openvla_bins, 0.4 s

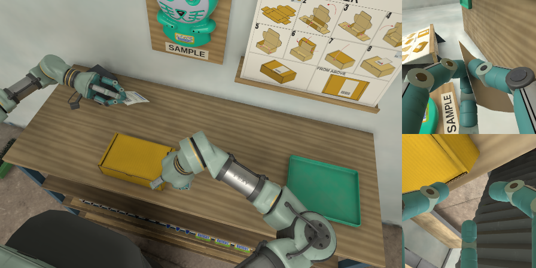R -101 131 798, -40 38 83, 7 92 -39, 47, tips 0 -32 147, 28 16 147, -27 16 146. L -266 -121 916, 92 37 10, -36 76 54, 0, tips 0 7 146, 5 -4 146, -6 -4 146. Base. Camera 884, 4 -54 -84

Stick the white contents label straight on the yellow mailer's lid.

126 84 149 110 170 138 85 128 128 128 128 128 128 128 128 128 130 181 101 132 110 99 0 128 128 128 128 128 128 128 128 128 128 128 128
